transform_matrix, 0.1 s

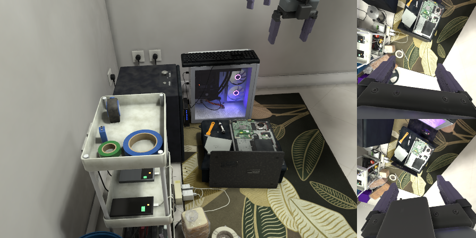R 442 -126 813, 1 7 -100, -81 -58 -5, 94. L 440 238 810, 4 -13 -99, -99 -14 -2, 94. Base. Camera 773 1052 1138, 2 -79 -61, -100 1 -4
right matrix: 0.585 -0.811 0.009 0.442 -0.809 -0.583 0.075 -0.126 -0.055 -0.051 -0.997 0.813; gripper: 0.094
left matrix: 0.136 -0.990 0.036 0.440 -0.982 -0.140 -0.125 0.238 0.129 -0.018 -0.991 0.810; gripper: 0.094
base: 0.000 0.000 0.000

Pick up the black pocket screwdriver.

right matrix: 0.585 -0.811 0.012 0.447 -0.809 -0.583 0.076 -0.124 -0.055 -0.054 -0.997 0.814
left matrix: 0.136 -0.990 0.038 0.444 -0.982 -0.140 -0.124 0.240 0.128 -0.020 -0.992 0.811
base: 0.034 0.022 -0.059
